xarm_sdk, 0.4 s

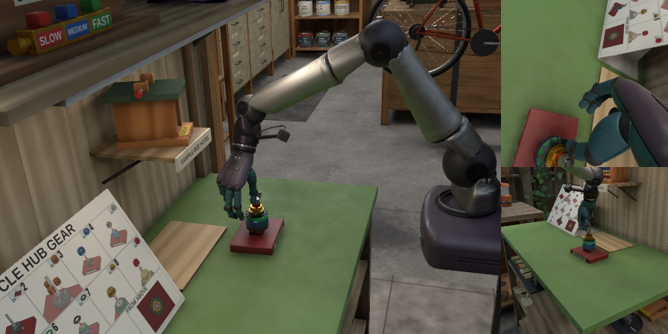R 571 108 122, -5 -17 -98, 26 95 -17, 49, tips 18 16 124, 23 80 125, 6 80 125, -10 40 66, -21 39 60. Base. Camera 157 1264 770, 30 -87 -40, -95 -29 -7
arm.set_servo_cartesian([571.2, 107.9, 122.5, -170.0, -0.1, 164.6])
arm.set_gripper_position(438)
arm.move_thumb(17.7, 15.6, 124.2)
arm.move_index(23.3, 80.2, 125.5)
arm.move_middle(6.3, 80.0, 125.3)
arm.move_ring(-9.9, 40.1, 66.3)
arm.move_little(-21.3, 39.2, 59.8)
base.move(0.0, 0.0, 0.0)

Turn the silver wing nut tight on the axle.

arm.set_servo_cartesian([590.2, 87.3, 121.5, -170.0, 0.0, 164.6])
arm.set_gripper_position(433)
arm.move_thumb(12.6, 15.9, 124.0)
arm.move_middle(6.3, 80.1, 125.3)
arm.move_ring(-9.9, 40.2, 66.3)
arm.move_little(-21.5, 39.2, 59.8)
base.move(0.0, -0.1, 0.0)
